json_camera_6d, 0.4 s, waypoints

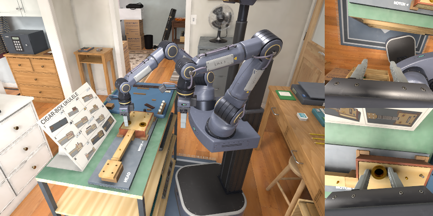R -199 76 1200, 2 86 51, 2 -51 86, 46. L 89 51 870, 2 86 51, 16 -51 85, 58. Base. Camera 1606, -2 -86 -51
{"right": {"position": [-0.199, 0.076, 1.200], "rotation": [-1.000, 0.005, 0.025, 0.018, -0.511, 0.859], "gripper": 0.046}, "left": {"position": [0.089, 0.051, 0.870], "rotation": [-0.987, -0.070, 0.146, 0.161, -0.508, 0.846], "gripper": 0.058}, "base": [0.000, 0.000, 0.000]}

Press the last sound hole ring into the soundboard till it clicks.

{"right": {"position": [-0.198, 0.069, 1.196], "rotation": [-1.000, 0.004, 0.020, 0.015, -0.507, 0.862], "gripper": 0.046}, "left": {"position": [0.089, 0.051, 0.871], "rotation": [-0.987, -0.070, 0.146, 0.161, -0.508, 0.846], "gripper": 0.058}, "base": [0.000, 0.000, -0.001]}
